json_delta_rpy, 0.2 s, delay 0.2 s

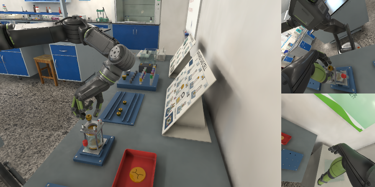R 502 -148 423, 0 0 -100, 100 0 0, 96, tips 15 -12 123, 21 106 124, 4 106 125, -13 107 122, -28 104 102. L 436 275 139, 0 -13 -99, 76 65 -9, 24, tips 14 -27 124, 24 -66 125, 6 -67 126, -10 -39 63, -21 -39 57. Base. Camera 787 -55 467, -38 79 -48, 90 44 1

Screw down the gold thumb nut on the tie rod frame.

{"left": {"position": {"x": -1.0, "y": 0.7, "z": 0.0}, "rotation": {"roll": 0.1, "pitch": -0.2, "yaw": 23.1}, "ring": {"ring_x": 0.1, "ring_y": -0.9, "ring_z": 1.4}}}
